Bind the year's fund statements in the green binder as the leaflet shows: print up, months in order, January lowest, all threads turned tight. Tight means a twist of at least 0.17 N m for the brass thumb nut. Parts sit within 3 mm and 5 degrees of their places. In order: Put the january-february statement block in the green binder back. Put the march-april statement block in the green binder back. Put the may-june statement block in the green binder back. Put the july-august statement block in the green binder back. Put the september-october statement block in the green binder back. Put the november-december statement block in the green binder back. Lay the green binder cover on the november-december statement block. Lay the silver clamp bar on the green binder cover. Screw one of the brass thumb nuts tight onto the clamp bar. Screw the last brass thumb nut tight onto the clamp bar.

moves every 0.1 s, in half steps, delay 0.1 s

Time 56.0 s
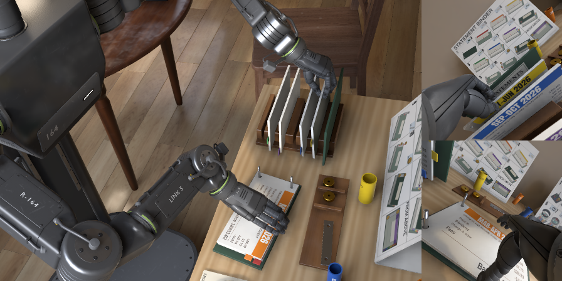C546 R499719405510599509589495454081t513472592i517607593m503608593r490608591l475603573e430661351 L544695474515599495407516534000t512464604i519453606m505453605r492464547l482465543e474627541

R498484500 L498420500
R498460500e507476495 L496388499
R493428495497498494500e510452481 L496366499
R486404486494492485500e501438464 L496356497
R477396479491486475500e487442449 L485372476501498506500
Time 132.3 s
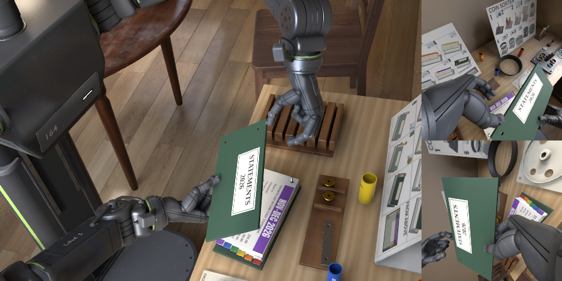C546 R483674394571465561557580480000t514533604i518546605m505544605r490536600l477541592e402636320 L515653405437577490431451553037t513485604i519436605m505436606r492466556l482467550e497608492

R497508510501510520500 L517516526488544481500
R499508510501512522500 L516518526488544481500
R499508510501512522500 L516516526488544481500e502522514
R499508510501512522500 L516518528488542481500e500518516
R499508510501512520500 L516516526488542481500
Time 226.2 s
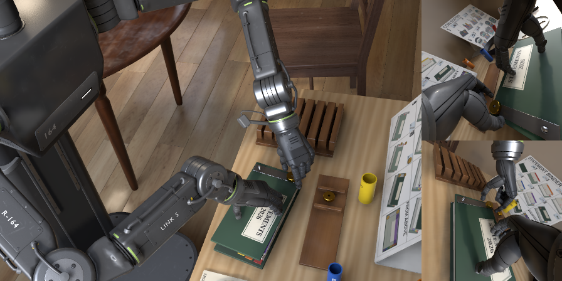C546 R499711403501600500595499530064t513501604i517577605m503578604r489578602l477579590e420667345 L520709423500600500459500591027t512488604i512433607m505464562r492466555l482467550e496626506

Lt500498500
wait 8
L500498498
L500496498
L500496500502484502500
L500498500502462502500
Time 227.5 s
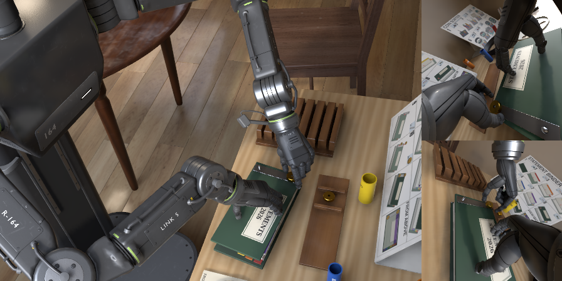C546 R499711403501600500595499530064t513501604i517577605m503578604r489578602l477579590e420667345 L520709422500600500459500591024t513485604i512433607m505464562r492466556l482467550e496626506

L500500500502442500500
L502500498500430498500
L502498498498426498500
L502498498498426498500e504524481
L500502498498442498500
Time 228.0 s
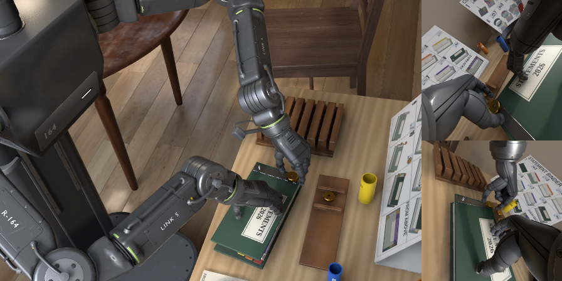C546 R499711403501600500595499530064t513501604i517577605m503578604r489578602l477579590e420667345 L520708423499600500425499567024t513485604i512433607m505464562r492466556l482467550e496632507

L502504498500466498500
L500506498
hold
hold
hold
hold
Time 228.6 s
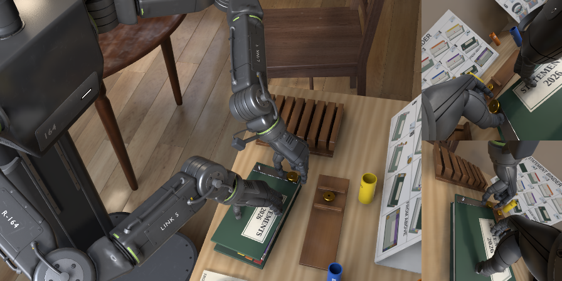C546 R499711403501600500595499530064t513501604i517577605m503579604r489578602l477579590e420667345 L520709423500600500414500550024t513485604i512433607m505464562r492466556l482467550e496635504

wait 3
L491502505500510500500t500496500i500487498
L481504511500520500500i500492500
L472504500500520502500i500497499
L471502482t499498501
L493500465
L523500461500502500500t500499500i501503499
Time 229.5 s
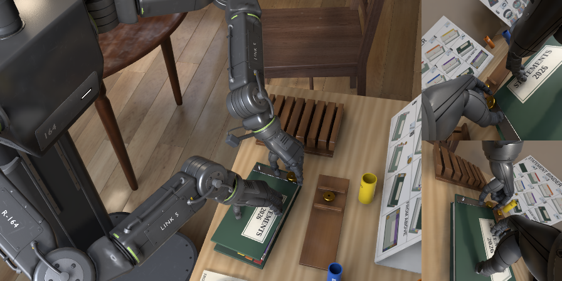C546 R499711403501600500595499530064t513501604i517577605m503578604r489578602l477579590e420667345 L517710423500600500419500558023t513481604i512427607m505464562r492466556l482467550e496635505

L540500483i500505500
L541500509i500507500
L538500529i500509500
L533500538t499501500i500504500e494488529
L510500545t495500500i501504499
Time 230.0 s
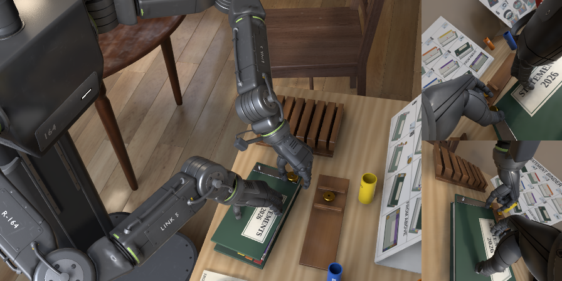C546 R499711403500600500595499530064t513501604i517578605m503579604r489578602l477579590e420667345 L522709420499600500419500559021t518483605i512435606m505464562r492466556l482467550e496635503

L483502543t492492499i501507499m500500499r500500499
L464502519t497487498i501511498m500500497r500500497l500500498
L458502489t500490498i501509498l501500498
L460500469t499502500i499498500m500500502r500500501l500500501
L462500457t499505501m500500502r500500502
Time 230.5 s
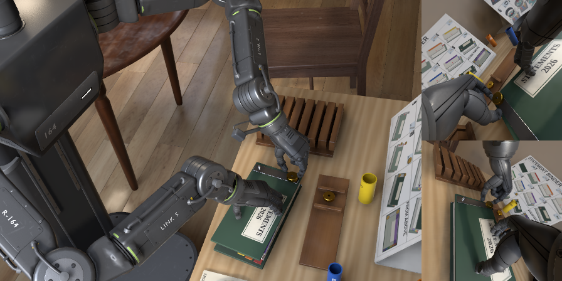C546 R499711403501600500595499530065t513500604i517577605m503578604r489578602l477579590e420667345 L520709427500600500419500558011t514475603i512440605m505464560r492466553l482467548e495634509

L486500451i501506500m500500502l500500501
L519500459i502508500e511498458
L538500483e507490477
L541500509i500501500
L538500529
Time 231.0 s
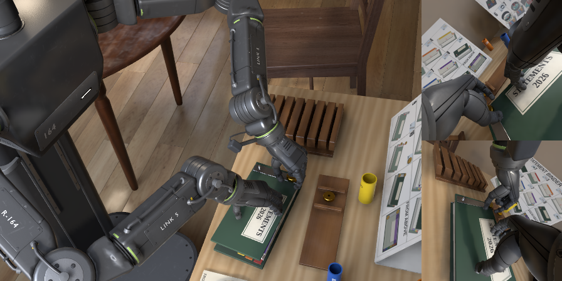C546 R499711403500600500595499530065t513501604i517577605m503579604r489578602l477579590e420667345 L519709419500600500419500559015t513480604i513442606m505464562r492466555l482467550e497635502

L533500538i499499500
L512500543i500499500
L485502542t494494500
L464502517t494492499
L458500489t498497500
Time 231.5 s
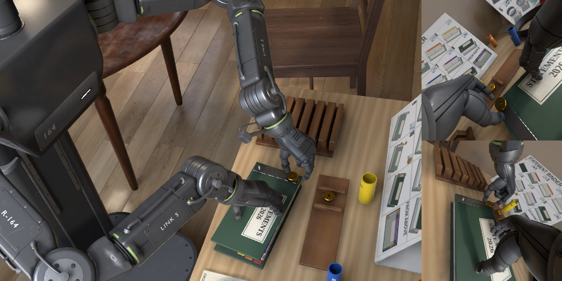C546 R499711403500600500595500530065t513501604i517577605m503579604r489578602l477579590e420667345 L523709426500600500419500559017t514482605i513441606m505464562r492466555l482467550e495634508

L460500469t499500500
L464500458
L488500453i502508499e512498456
L519500459t501501500i501509499e512494454
L540500481i500503500e507490477
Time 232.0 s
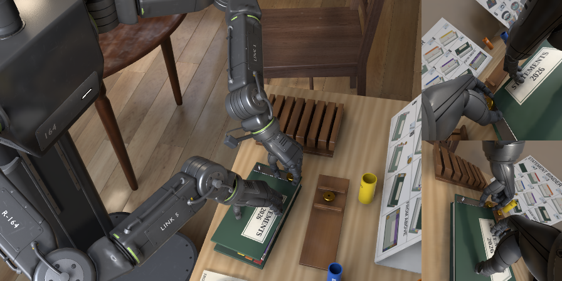C546 R499711403501600500595499530065t513501604i517577605m503578604r489578602l477579590e420667345 L516709421500600500419500559016t512480605i513439606m505464562r492466555l482467550e496635505

L543500507i499500500
L538500529
L533500540i500499500
L510500545t495497499
L485502542t490494499
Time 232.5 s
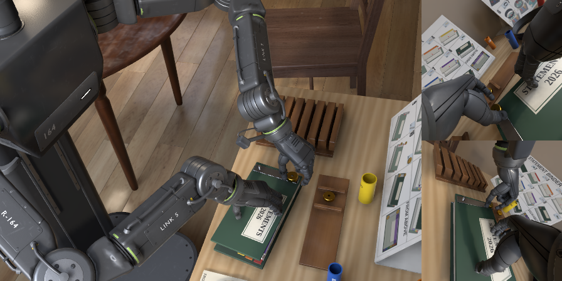C546 R499710403500600500595500530064t513502604i517578605m503579604r489578602l477579590e420667346 L523709422499600500419500559020t522486605i513442605m505464562r492466555l482467550e496634504

R495528495 L473502510t494492499
L477502479t498497500
L488500467t501500500
hold
hold
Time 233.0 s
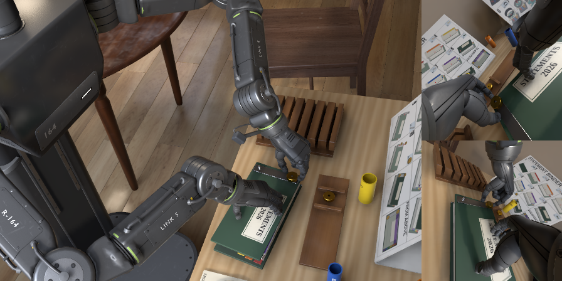C546 R499711403501600500595499530065t513501604i517577605m503578604r489578602l477579590e420667345 L521709424500600500419500559015t510480604i513441605m505464562r492466555l482467550e496635506

hold
hold
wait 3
L502500500500492500500t500495500i500505500
L502498502500484500500
L502498502500482500500i500506500
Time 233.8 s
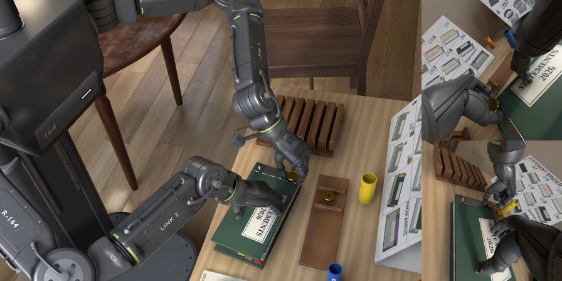C546 R499711403500600500595499530065t513501604i517577605m504579604r489578602l477579590e420667345 L520709423500600500419500558013t513479604i513442606m505464562r492466555l482467550e496635505

L502498502502484500500t500495499i501506499
Lt501484495i502517494m500500498r500500498l500499499
Lt502473489i504527488m500500497l500500498
Lt503468485i505531484r500500498l501500498
L502500502500498500500t503467484i505532483m500500497r500500498l501500498
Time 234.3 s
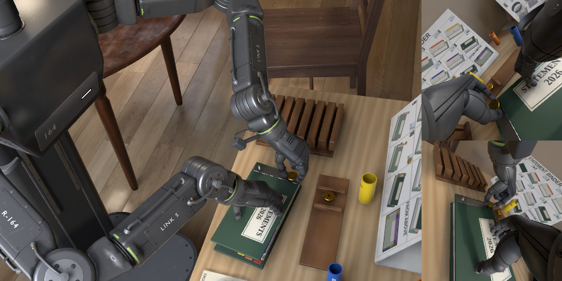C546 R499711403500600500595499530065t513501604i517578605m504579604r489578602l477579590e420667345 L521709423500600500414500550009t513476604i514446605m505464560r492466554l482467549e496636504

Lr500500498l501500498
L502500502500500500500m500500497r500500498l500500498
L502500502500504500500r500500498l500500498
L502500502500510500500e501488504
L502500502500516500500t504469485m500500498r500500498l500499498e501486504
L502498502500522500500
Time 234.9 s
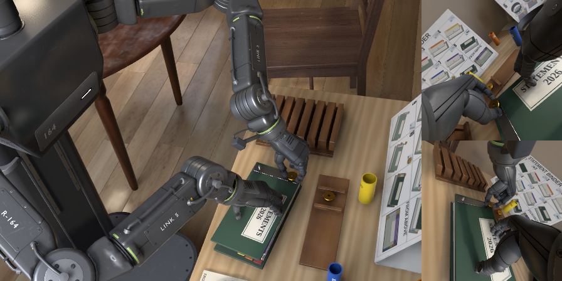C546 R499711403500600500595500530065t513501604i517578605m504579604r489578602l477579590e420667345 L520709423500600500414500552008t513475604i514446605m505464556r492466550l482467545e496635505

L502498502500528500500
L502500502500532500500m500499498r499499499l500499499
L502500502500534500500
L502498500500536500500
L502498500500538500500t499469485r500499499
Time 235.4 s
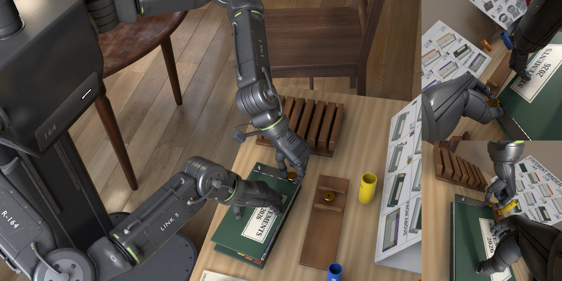C546 R499711403500600500595500530065t513501604i517578605m504579604r489578602l477579590e420667345 L521709423500600500425500567008t517475604i514446605m505463553r491465548l482465543e496633507

L502500500500538500500
L502500500500538500500
L502500500500538500500t496470485r500499499
L502500500500538500500
L502498500500538500500
